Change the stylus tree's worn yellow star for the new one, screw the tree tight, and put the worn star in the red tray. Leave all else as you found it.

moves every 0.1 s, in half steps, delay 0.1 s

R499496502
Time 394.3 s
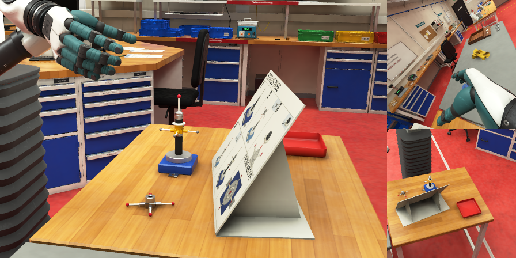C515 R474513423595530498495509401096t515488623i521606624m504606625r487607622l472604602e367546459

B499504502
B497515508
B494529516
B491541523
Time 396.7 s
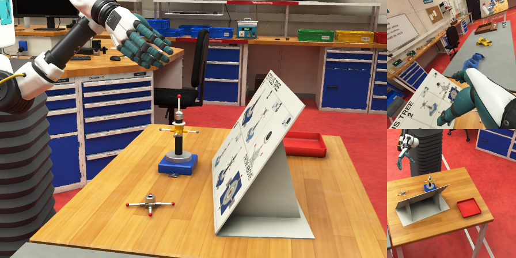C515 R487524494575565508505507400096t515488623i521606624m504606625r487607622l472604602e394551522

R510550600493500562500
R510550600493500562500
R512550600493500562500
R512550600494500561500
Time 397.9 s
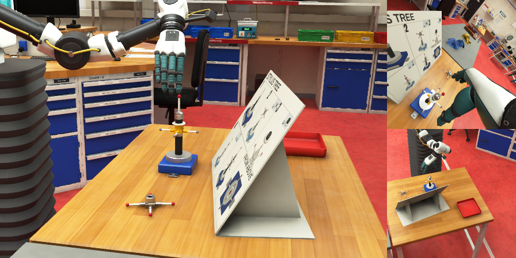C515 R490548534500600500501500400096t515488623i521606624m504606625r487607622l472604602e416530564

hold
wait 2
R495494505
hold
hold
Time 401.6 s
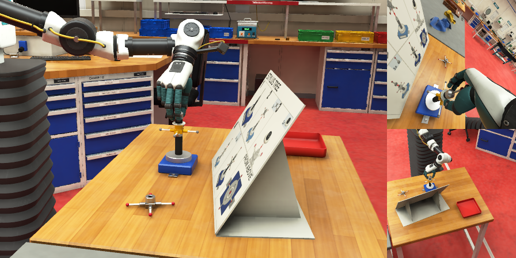C515 R492568533500600500464500407029t515525625i523569625m506569625r490540566l479539559e421520562

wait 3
Rt500506500i500496500m500495500
hold
Rt500506500i500496500m500495500
Rt500505500i500495500m500495500
R496494501t500500499m500495500
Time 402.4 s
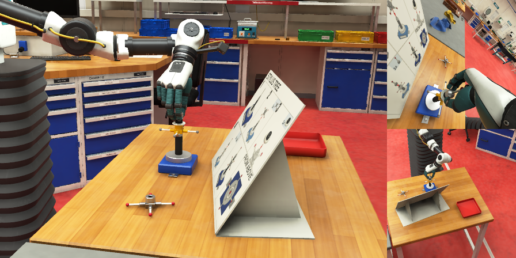C515 R492568533500600500464500407019t515530625i524564625m506563626r490540566l479539559e421520562

Rt500506498i500498499m500497499
R496496501t503528489i498490496m500488494r500501498l500500499
Rt506544477i497481492m499480489r500500497l500500497
R496496501500492498500t508552467i496476489m498475485
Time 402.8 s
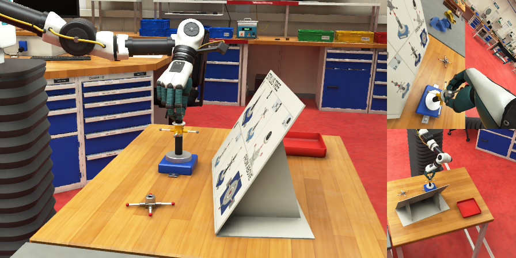C515 R492568534500600500464500407013t516533624i523560624m506561625r490540564l479540557e421521562

R496496501500468498500t507549468r500500497l501500497
R496494501500446498500t506547471i496478490m499476486r500500497
R496494501500432500500t506543475i494483492m498479488l501501498
R496494499500418500500t505536482i497484493m499482491r500500497l500500498
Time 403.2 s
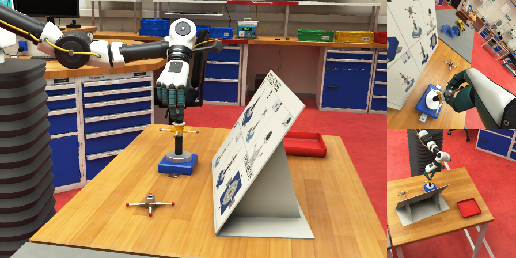C515 R492568534500600501498501400013t517533624i520562625m507561625r490540560l479540555e415533563

R494496501500402500500t503530487i502485495m500486494l500500498
R497496503500390498500t499526489i500489496m498488494r500501497l500500498
R499496502498384499500t499522492i498491497m499490496l500501498
R498496500500382498500t499519494m500492497
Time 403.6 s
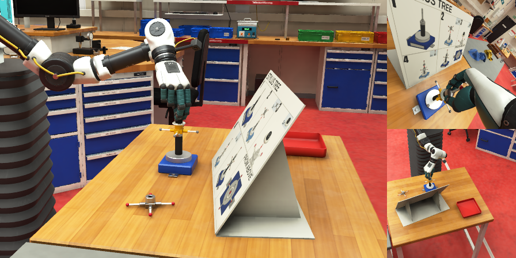C515 R492568534500600501557501418013t516533624i524562625m506561625r490540558l479540552e403548562

R496496501500380500500t500521492i498489496m500490495r500501499l500501499
R496496501500382500500t501524491m500489495l500501499
R496496501500382500500i497488496r500501499
R494496501500382500500t501527489i497487495m500488494r499501499
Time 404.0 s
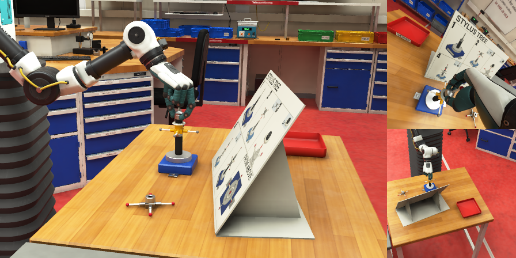C515 R492568533500600500598500482013t516533624i524561625m506561625r490541557l478542551e398554549

R494496501500380500500i497486495m499487494r499502499
R494496501500380500500t502527488m499486493
R494496501502380501500t503528488i497485494
R496496501502382501500m500485493
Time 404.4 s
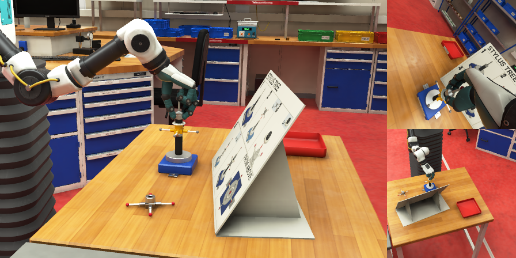C515 R491568533500600499576500565012t515534624i523562625m505561625r490543556l478542551e401549533

R496496501502384501500t503530486i498483493m501484492
R494494501502400501500
R494494501500424502500
R494494501500440502500i496485494
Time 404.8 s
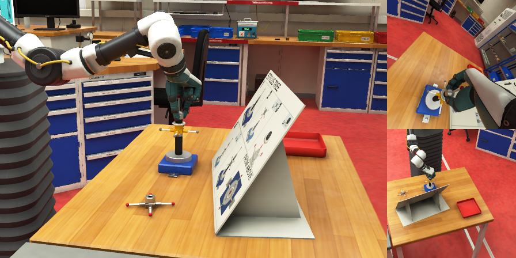C515 R492568533500600500525500597012t514534624i525560624m507562625r490543556l478542551e413533530

R494494501500448500500t505529488i496486495m498484493
R492494500500452500500t505526489i496487495m498485493
R492494502499468502500i497487495m498486493
R492494502499486502500t504524490i497488495m499487494
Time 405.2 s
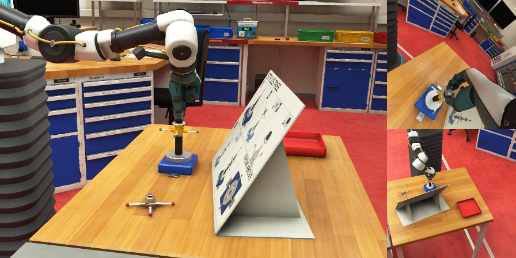C515 R492568533500600500498500600013t514534624i524561625m505562625r490543556l478542551e420520533

hold
Rt504525490i498486495m500487494
Rt505528488i498485494m500485493
Rt505530487i498484494m500484493
hold
Rt505529487
Rt505528488i497486494m501486493
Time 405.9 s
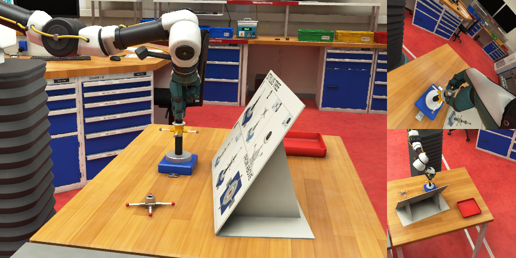C515 R492568533500600500498500600012t514534624i525560624m505561625r490543556l478542551e421519533

Rt502515495i498493498m501492497
R492494502498504500500t500501500i500501500m499500500
R494496501498518500500t500498500i500502500m499502500
R494496501500538500500t500497500i500504500m499504500
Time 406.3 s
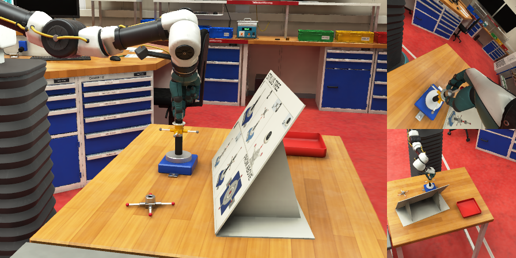C515 R492567533500600500505500600017t514532624i525563625m505564626r490543556l478542551e420521533

R494496501500552502500t501494499i500506500m500505499r500499502l500499501
R495496503500556502500t501494500i499507501m501505500r501497503l500500503
R497498505500570500500t501496500i499503500m501502500r500499505l500499503
R497498505500590500500i499499500m501500500r500499503l501498506
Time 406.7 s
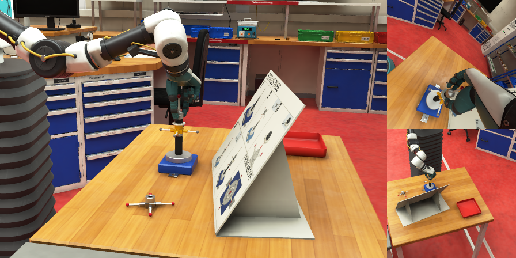C515 R491567533500600500545500589028t515526624i524569625m505568625r490541560l478541554e411536530

R495498505500608500500i500498500m501499500r500501505
R498496507500616500500r500499505l500500503
R498496507500616500500l500500502
R499496506500616500500r500500502
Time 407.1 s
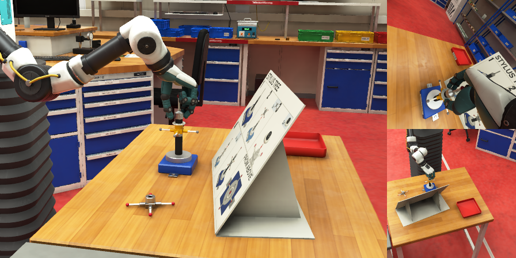C515 R491567534499600500590500543027t515526624i524567625m506568625r490540565l478540558e400551535

R501496506500616500500r500500501
R501498506498616500500l501500501
R501498504498616500500
R501498504496616501500
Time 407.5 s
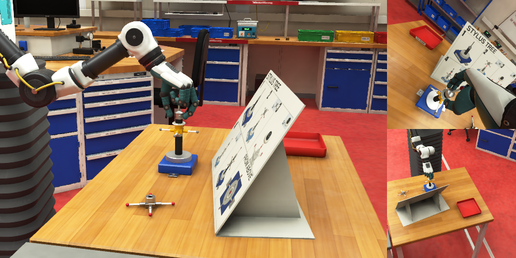C515 R491567534500600502595500468027t515526624i524567625m506568625r490540566l479539559e398554552

R501496504496616501500
R501496504497616503500
R500496502499616502500
R502494501499618502500
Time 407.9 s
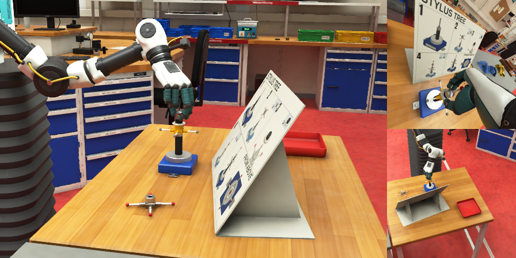C515 R492567534500600501547501412027t515526624i524567625m506568625r490540566l479539560e405546562

R500494502498608500500
R498494500498592500500
R498496500500580500500
R498494499500564500500
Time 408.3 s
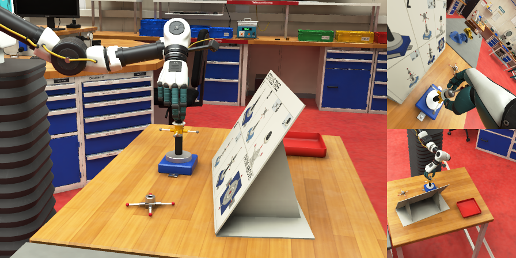C515 R493567534500600500483500401027t515526624i524567625m506568625r490540566l479539560e417530563

R496494501500536500500
R496496501500514500500
R497496503
hold
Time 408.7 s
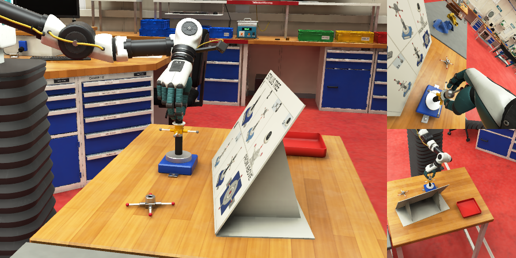C515 R492567534500600500467500405027t515526624i524567625m506568625r490540566l479539560e420523562

Rt500503500i500497500m500497500
Rt500504500i500495500m500495500
R497496503500498500500t500504500m500495500
R497496503500492500500t500504500i500495500m500495500
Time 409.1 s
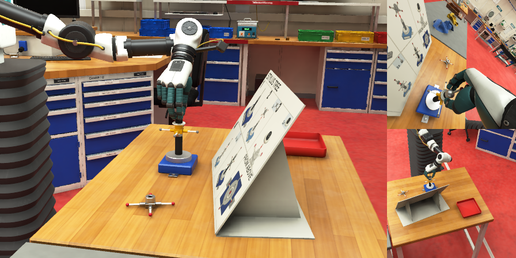C515 R492567534500600500468500405019t515529624i524563625m506564625r490540566l479539560e420523562

R497496503500486500500m500499500
R497498503500466500500i500499500m500498499
R497498505500442500500t501512497i499494498m500493497r500500498l500500498
R497498503500422500500t502521492i498489496m499488495r500500497
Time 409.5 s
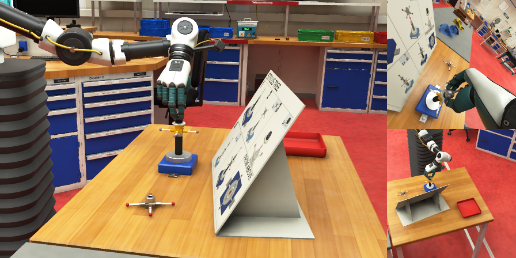C515 R492567534500600501488501401016t515531624i524562626m506563625r490540565l479539559e416531563

R497496503500404498500t502524490i497487495m499487494l501500497
R497496503500390498500t502524491i497486495m499486494r500500497
R497496503498380499500m500486494r500500497l501501498
R496496501498376500500l500500498
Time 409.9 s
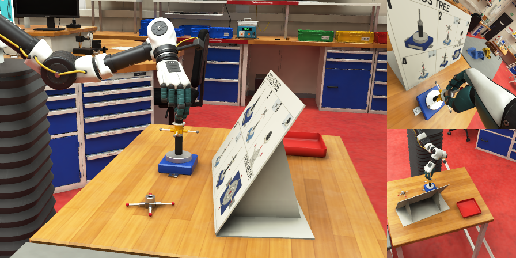C515 R492567534500600501554501416013t516533624i523560625m505561625r490540562l479540556e404547562

R496494501500376500500r500500497l500500498
R496496501500376500500
R496496501500376500500t500524490r500501497l500501498
R496496501500376500500
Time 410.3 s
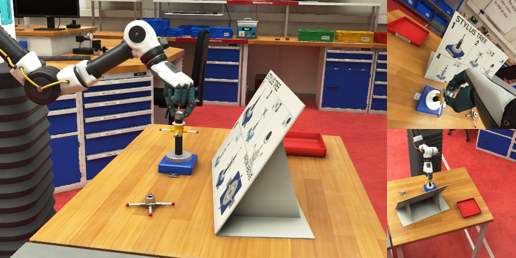C515 R492567534500600500598500482013t516533624i523560625m505561625r490540559l479540554e398554550

R496496501502374500500
R496496501502374500500r500501498l500501498
R496496501502374501500
R498494500500378502500
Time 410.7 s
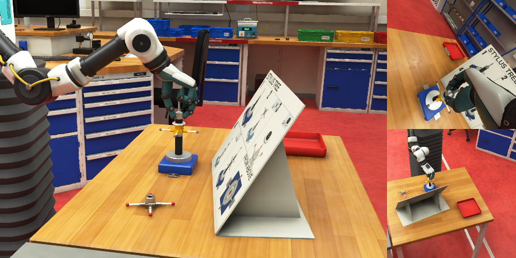C515 R492567534500600499573500568013t515533624i523560625m505561625r490542556l478541551e402548533

R498494500500390502500r499502499
R498494500502408500500
R498494500502420500500
R496494501500440502500
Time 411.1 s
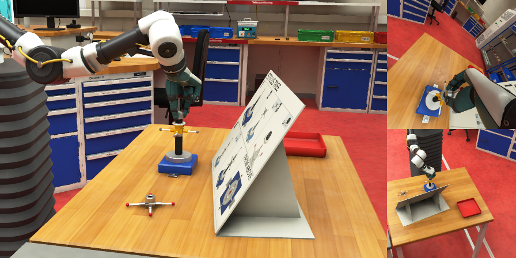C515 R492567533501600500527500596013t516532624i523560625m505561625r490543556l478542551e414532531

R496494501499466502500
hold
Rt499524490
hold
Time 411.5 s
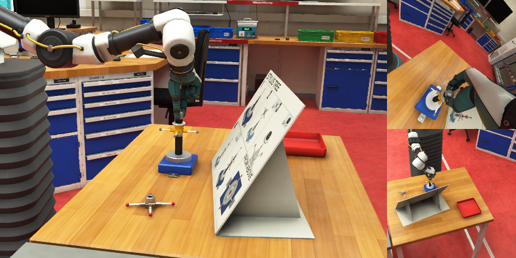C515 R492567533500600500512500599013t516532624i523560625m505561625r490543556l478542551e417526532

hold
hold
R496494501500500500500
hold
hold
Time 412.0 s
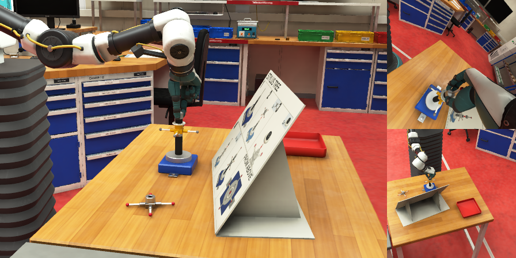C515 R492567533500600500512500599013t515533624i523560625m505561625r490543556l478542551e417526532

R496494501500504500500t500518494i499491497m500490496
R496494501498510500500t500506498i500497499m500497499
R496494501498534500500t500499500i500501500m500501500
R497494503498560500500t500497500i499503500m500503500
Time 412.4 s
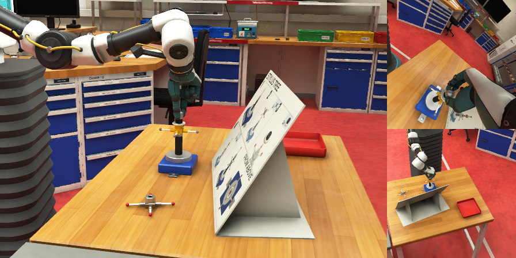C515 R492567533500600500516500599014t515532624i524560625m505562626r490543556l478542551e415529531

R497494503500578498500t500495500i499505500m500504500
R497496503500596498500
R497498503500610500500t500498500
R498500507502622500500
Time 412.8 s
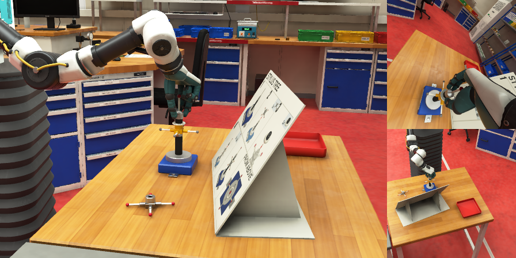C515 R491567533500600499565500576024t514527624i523566625m505566626r490543556l478542551e404546531

R500498508500624500500
R499498506500626500500
R499496506500628500500i500501500r500499502l500499501
R499498504498626500500t501499501m501501500r500498506l501498505
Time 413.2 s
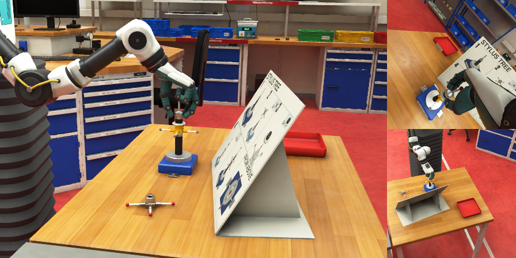C515 R492567534500600501600500503024t514527624i523566625m505567626r490543556l478542551e398554547

R501498504498624500500r500498504l500499504
R501498504499624502500r500497504l500499503
R501498504499626502500r500499505l501498503
R501496504497624503500l501499503
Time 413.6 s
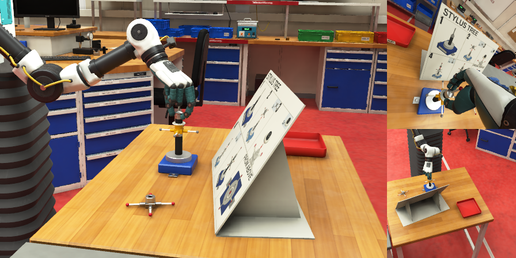C515 R492567534501600502562501422026t515526625i523567625m506567626r490540562l478539556e403549561

R500496502497622503500
R499496502499606502500r500500502l500500501
R498494500498590500500r500500501l500500501
R498496500500578500500
